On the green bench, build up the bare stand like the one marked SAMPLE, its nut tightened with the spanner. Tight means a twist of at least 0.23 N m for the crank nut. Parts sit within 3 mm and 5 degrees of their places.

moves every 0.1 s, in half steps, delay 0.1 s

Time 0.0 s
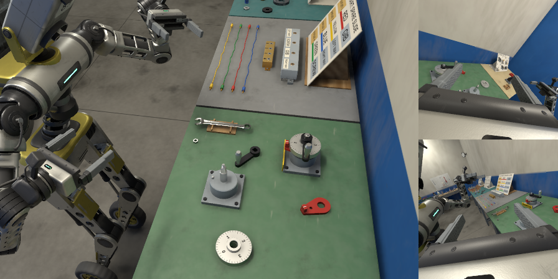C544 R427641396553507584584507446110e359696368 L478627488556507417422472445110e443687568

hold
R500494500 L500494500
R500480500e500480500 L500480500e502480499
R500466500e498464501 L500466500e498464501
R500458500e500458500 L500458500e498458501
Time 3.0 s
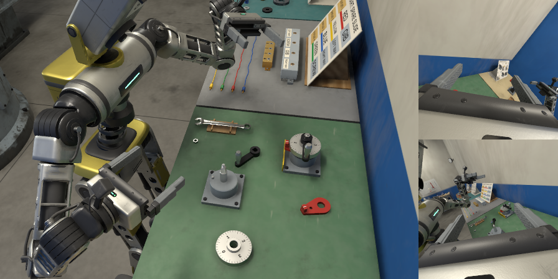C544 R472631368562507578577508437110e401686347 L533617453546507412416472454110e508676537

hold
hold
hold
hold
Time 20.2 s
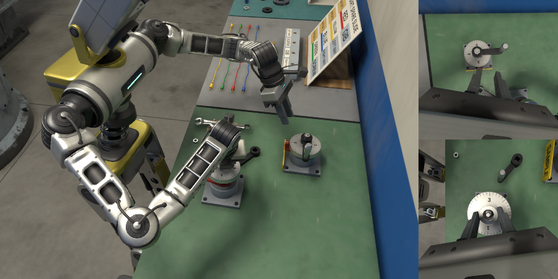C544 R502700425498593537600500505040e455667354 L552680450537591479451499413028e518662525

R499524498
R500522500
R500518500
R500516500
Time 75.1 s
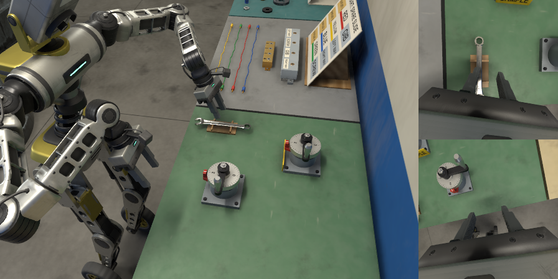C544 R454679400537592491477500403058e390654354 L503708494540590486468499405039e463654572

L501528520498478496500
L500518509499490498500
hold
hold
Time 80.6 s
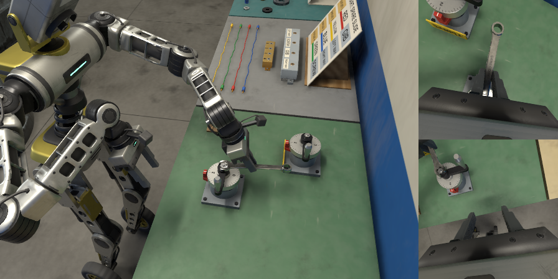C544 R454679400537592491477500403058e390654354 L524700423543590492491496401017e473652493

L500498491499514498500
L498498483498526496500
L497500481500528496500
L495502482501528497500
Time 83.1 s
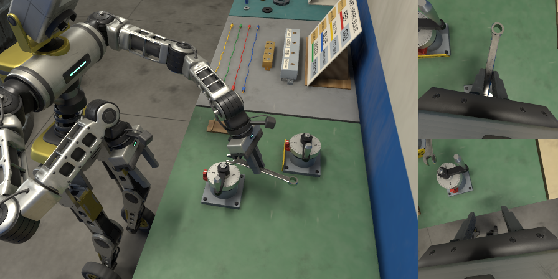C544 R454679400537592491477500403058e390654354 L527692416539589475453496412017e475648495

L473522591500492500500
L469532597501492502500
L467538601501490502500
L467540601501490502500
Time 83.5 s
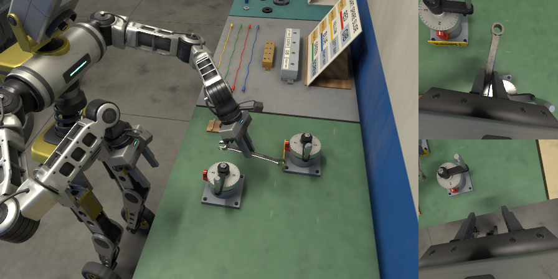C544 R454679400537592491477500403058e390654354 L521698437541589478459495409017e480655519

L469540600501490502500
L469540600501490502500
L467538601500492500500
L467538601500492500500
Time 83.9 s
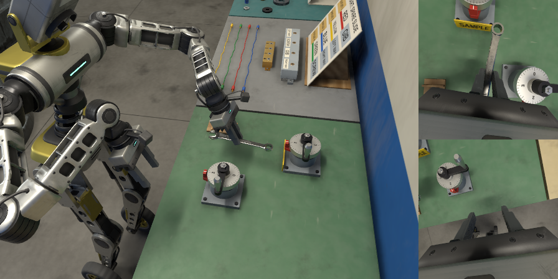C544 R454679400537592491477500403058e390654354 L514706459542589480465495406017e477659541

L469538600501490502500
L469538600501490502500
L469538597500490500500
L471538592500492500500
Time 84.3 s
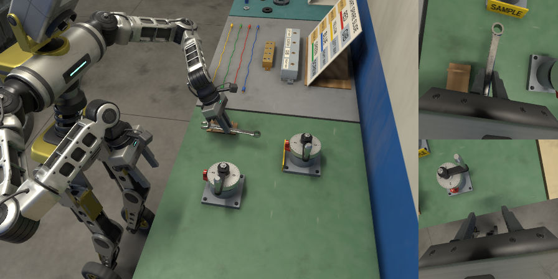C544 R454679400537592491477500403058e390654354 L508713479543589483472495404017e471661556

L474538579501492502500
L479540563501494502500
L486538543500496500500
L492532524
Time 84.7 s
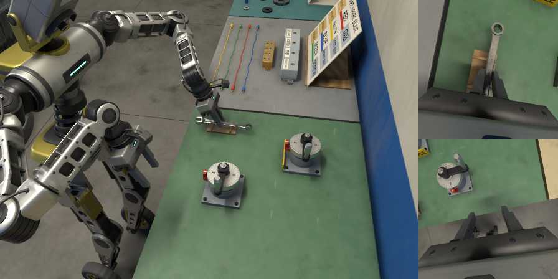C544 R454679400537592491477500403058e390654354 L503723495543589485477495403017e461660572

L497520511
L499508503
hold
hold
L500500500500500500500
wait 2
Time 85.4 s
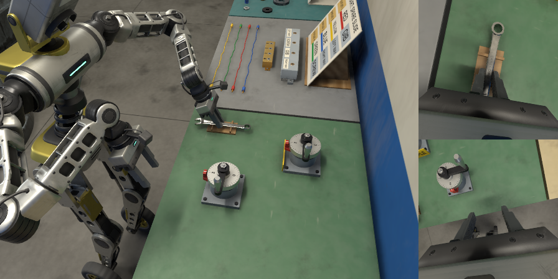C544 R454679400537592491477500403058e390654354 L503725496544589485477495403017e460660573

hold
L500500500500500500522
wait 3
L500498500
L501484502501500502500
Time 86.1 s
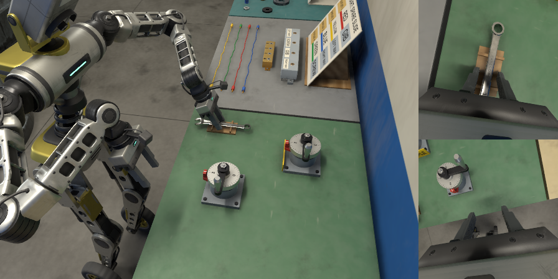C544 R454679400537592491477500403058e390654354 L503725496544589485477495403039e460660573

L501464502
L500436500
L498414501
L500406500500498500500
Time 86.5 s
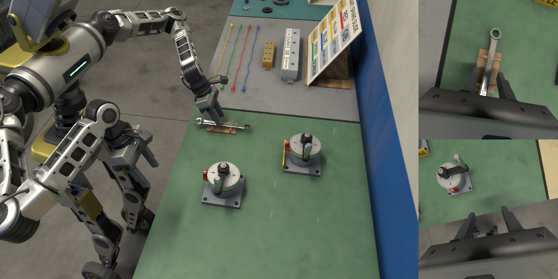C544 R454679400537592491477500403058e390654354 L503714497543589485477495403039e460656574

L500412500
L501432502
L500456500
L502480499
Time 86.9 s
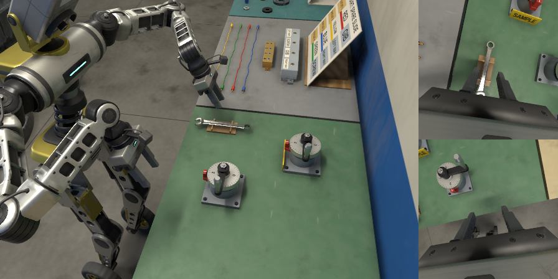C544 R454679400537592491477500403058e390654354 L502698497543589485478495403039e461652575

hold
L500500500
hold
hold
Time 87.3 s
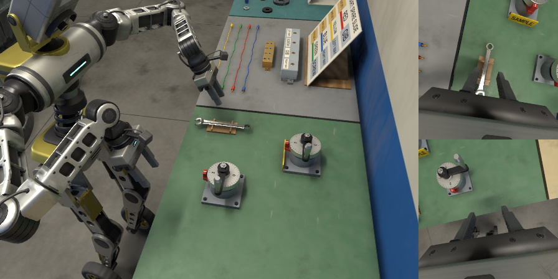C544 R454679400537592491477500403058e390654354 L503696497543589486478495403039e461651575

hold
hold
hold
hold
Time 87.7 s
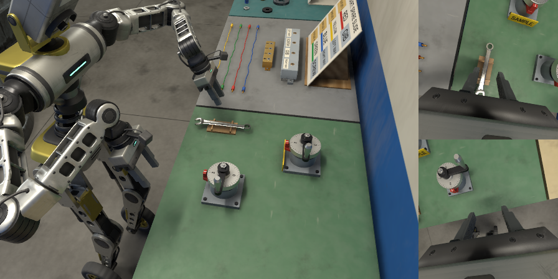C544 R454679400537592491477500403058e390654354 L502696497543589486478495403039e461651575

hold
hold
hold
hold
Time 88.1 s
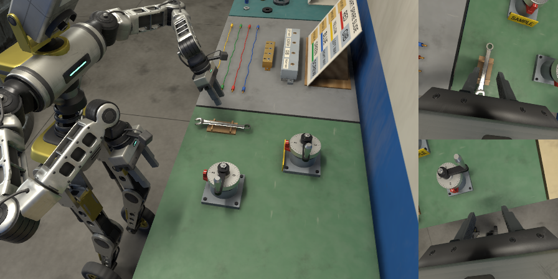C544 R454679400537592491477500403058e390654354 L502696497543589486478495403039e461651575

done
